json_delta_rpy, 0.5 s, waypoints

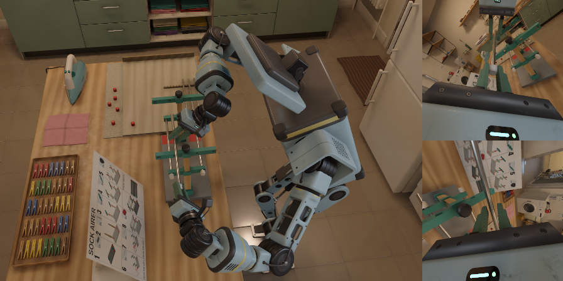R 527 79 342, 71 1 -71, 71 1 71, 21. L 527 287 340, 17 -98 -11, -58 -1 -82, 17. Base. Camera 532 995 1384, -9 -65 -76, -99 12 2

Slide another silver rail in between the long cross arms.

{"right": {"position": {"x": -22.0, "y": -35.2, "z": 33.3}}, "left": {"position": {"x": 0.1, "y": 58.5, "z": -2.0}, "rotation": {"roll": -0.1, "pitch": 0.0, "yaw": 0.5}, "grip": 0.00}}
